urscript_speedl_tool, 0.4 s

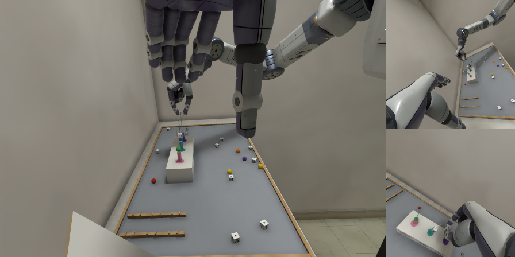R -55 199 627, 0 100 -9, -100 0 3, 3, tips 15 33 124, 16 57 126, 7 45 63, -10 43 56, -22 41 51. L 16 45 198, -11 97 23, 39 26 -88, 96, tips 15 12 123, 21 -106 124, 4 -106 125, -13 -107 122, -28 -104 102. Base. Camera 408, -3 39 92, 100 7 0

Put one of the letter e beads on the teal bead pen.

speedl(in_tool([0.013, 0.008, 0.003, 0.01, 0.00, -0.13]), a=5) # right
rq_move(255) # right
set_thumb([0.000, 0.000, 0.000]) # right
set_index([0.000, 0.000, 0.000]) # right
set_middle([0.000, 0.000, 0.000]) # right
set_ring([0.000, 0.000, 0.000]) # right
set_little([0.000, 0.000, 0.000]) # right
speedl(in_tool([0.000, 0.000, 0.000, 0.00, 0.00, 0.00]), a=5) # left
rq_move(0) # left
set_thumb([0.000, 0.000, 0.000]) # left
set_index([0.000, 0.000, 0.000]) # left
set_middle([0.000, 0.000, 0.000]) # left
set_ring([0.000, 0.000, 0.000]) # left
set_little([0.000, 0.000, 0.000]) # left
set_base([0.000, 0.000, 0.000])
